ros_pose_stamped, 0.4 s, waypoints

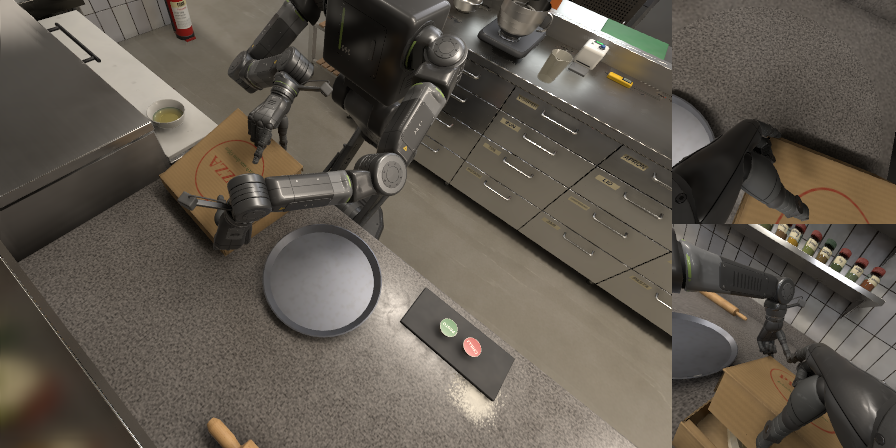R 432 62 158, 37 25 -89, 87 24 43, 77, tips 17 -18 121, 15 105 124, 6 43 74, -10 41 66, -22 39 60. L 628 110 86, -17 -76 -63, -55 -46 70, 73, tips 15 12 123, 16 -107 123, 6 -44 74, -10 -41 66, -21 -39 60. Base. Camera 756 532 765, -43 -30 -85, -71 69 12
right_pose: {position: {x: 0.4322, y: 0.0621, z: 0.1581}, orientation: {x: 0.575, y: 0.785, z: 0.217, w: 0.075}}
right_gripper: {position: 0.0773}
right_thumb: {thumb_x: 0.0167, thumb_y: -0.0179, thumb_z: 0.1210}
right_index: {index_x: 0.0148, index_y: 0.1054, index_z: 0.1238}
right_middle: {middle_x: 0.0062, middle_y: 0.0435, middle_z: 0.0740}
right_ring: {ring_x: -0.0100, ring_y: 0.0406, ring_z: 0.0658}
right_little: {little_x: -0.0216, little_y: 0.0388, little_z: 0.0596}
left_pose: {position: {x: 0.6277, y: 0.1100, z: 0.0862}, orientation: {x: 0.852, y: -0.298, z: 0.050, w: 0.428}}
left_gripper: {position: 0.0726}
left_thumb: {thumb_x: 0.0147, thumb_y: 0.0124, thumb_z: 0.1227}
left_index: {index_x: 0.0156, index_y: -0.1068, index_z: 0.1232}
left_middle: {middle_x: 0.0061, middle_y: -0.0435, middle_z: 0.0743}
left_ring: {ring_x: -0.0097, ring_y: -0.0406, ring_z: 0.0663}
left_little: {little_x: -0.0211, little_y: -0.0389, little_z: 0.0597}
base: {forward: 0.0000, left: 0.0000, turn_left: 0.000}

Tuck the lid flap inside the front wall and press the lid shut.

right_pose: {position: {x: 0.4348, y: 0.0623, z: 0.1212}, orientation: {x: 0.588, y: 0.788, z: 0.179, w: 0.042}}
right_gripper: {position: 0.0603}
right_thumb: {thumb_x: 0.0133, thumb_y: -0.0039, thumb_z: 0.1254}
right_index: {index_x: 0.0148, index_y: 0.1054, index_z: 0.1239}
right_middle: {middle_x: 0.0062, middle_y: 0.0435, middle_z: 0.0741}
right_little: {little_x: -0.0214, little_y: 0.0387, little_z: 0.0597}
left_pose: {position: {x: 0.6273, y: 0.1097, z: 0.0858}, orientation: {x: 0.852, y: -0.296, z: 0.048, w: 0.430}}
left_gripper: {position: 0.0702}
left_thumb: {thumb_x: 0.0147, thumb_y: 0.0125, thumb_z: 0.1227}
left_index: {index_x: 0.0136, index_y: -0.1018, index_z: 0.1242}
left_middle: {middle_x: 0.0061, middle_y: -0.0435, middle_z: 0.0744}
left_ring: {ring_x: -0.0097, ring_y: -0.0406, ring_z: 0.0664}
left_little: {little_x: -0.0209, little_y: -0.0389, little_z: 0.0597}
